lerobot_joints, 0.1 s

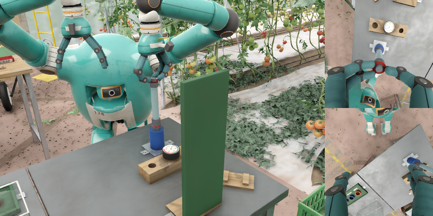R joints 158 51 -74 97 131 -103 -2, 372 -16 291, 0 0 -100, 0 100 0, 126, tips 0 -75 146, 12 74 147, -12 74 147. L joints 153 82 -84 108 -55 105 17, 425 213 244, -1 0 -100, 69 -72 -1, 19, tips 0 21 130, 12 -16 131, -12 -15 131. Torso joints 321. Base. Camera 1272 258 542, -91 -2 -42, -1 100 -4
{"right_j1.pos": 157.8, "right_j2.pos": 50.7, "right_j3.pos": -74.5, "right_j4.pos": 97.2, "right_j5.pos": 130.9, "right_j6.pos": -103.1, "right_j7.pos": -2.2, "right_grip.pos": 100, "right_thumb_x.pos": 0.0, "right_thumb_y.pos": -74.9, "right_thumb_z.pos": 145.6, "right_index_x.pos": 11.5, "right_index_y.pos": 73.6, "right_index_z.pos": 146.7, "right_middle_x.pos": -11.5, "right_middle_y.pos": 73.6, "right_middle_z.pos": 146.7, "left_j1.pos": 153.0, "left_j2.pos": 81.9, "left_j3.pos": -84.5, "left_j4.pos": 108.4, "left_j5.pos": -55.3, "left_j6.pos": 104.9, "left_j7.pos": 16.5, "left_grip.pos": 15, "left_thumb_x.pos": 0.0, "left_thumb_y.pos": 20.6, "left_thumb_z.pos": 129.7, "left_index_x.pos": 11.5, "left_index_y.pos": -15.9, "left_index_z.pos": 130.9, "left_middle_x.pos": -11.5, "left_middle_y.pos": -14.6, "left_middle_z.pos": 130.6, "t1.pos": 321.4, "forward.pos": 0.0, "left.pos": 0.0, "turn_left.pos": 0.0}

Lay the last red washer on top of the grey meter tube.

{"right_j1.pos": 157.8, "right_j2.pos": 50.7, "right_j3.pos": -74.5, "right_j4.pos": 97.2, "right_j5.pos": 130.9, "right_j6.pos": -103.1, "right_j7.pos": -2.2, "right_grip.pos": 100, "right_thumb_x.pos": 0.0, "right_thumb_y.pos": -74.9, "right_thumb_z.pos": 145.6, "right_index_x.pos": 11.5, "right_index_y.pos": 73.6, "right_index_z.pos": 146.8, "right_middle_x.pos": -11.5, "right_middle_y.pos": 73.6, "right_middle_z.pos": 146.8, "left_j1.pos": 153.0, "left_j2.pos": 81.9, "left_j3.pos": -84.4, "left_j4.pos": 108.4, "left_j5.pos": -55.3, "left_j6.pos": 105.0, "left_j7.pos": 16.5, "left_grip.pos": 16, "left_thumb_x.pos": 0.0, "left_thumb_y.pos": 24.6, "left_thumb_z.pos": 135.2, "left_index_x.pos": 11.5, "left_index_y.pos": -19.9, "left_index_z.pos": 135.9, "left_middle_x.pos": -11.5, "left_middle_y.pos": -21.1, "left_middle_z.pos": 137.1, "t1.pos": 321.4, "forward.pos": 0.0, "left.pos": -0.1, "turn_left.pos": 0.0}
